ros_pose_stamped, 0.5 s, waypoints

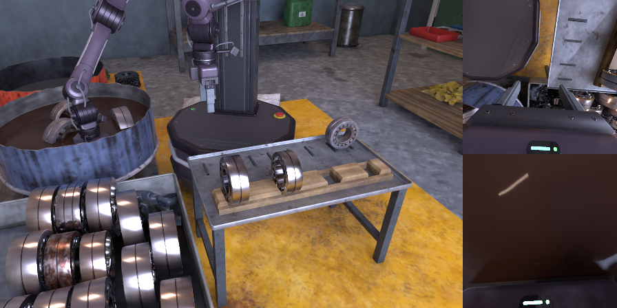R 321 -423 202, 0 0 -100, -11 99 0, 23. L 315 -6 474, 0 0 -100, 88 48 0, 80. Base. Camera 1224 265 872, -83 -18 -52, -21 98 -1
right_pose: {position: {x: 0.3205, y: -0.4229, z: 0.2024}, orientation: {x: 0.054, y: -0.999, z: -0.001, w: 0.001}}
right_gripper: {position: 0.0235}
left_pose: {position: {x: 0.3150, y: -0.0063, z: 0.4740}, orientation: {x: 0.512, y: 0.859, z: -0.001, w: 0.000}}
left_gripper: {position: 0.0796}
base: {forward: 0.0000, left: 0.0000, turn_left: 0.000}

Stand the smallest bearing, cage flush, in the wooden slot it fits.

right_pose: {position: {x: 0.3163, y: -0.4207, z: 0.2511}, orientation: {x: 0.245, y: -0.970, z: -0.002, w: 0.002}}
right_gripper: {position: 0.0597}
left_pose: {position: {x: 0.3153, y: -0.0069, z: 0.4739}, orientation: {x: 0.512, y: 0.859, z: 0.000, w: -0.002}}
base: {forward: 0.0000, left: 0.0001, turn_left: 0.000}
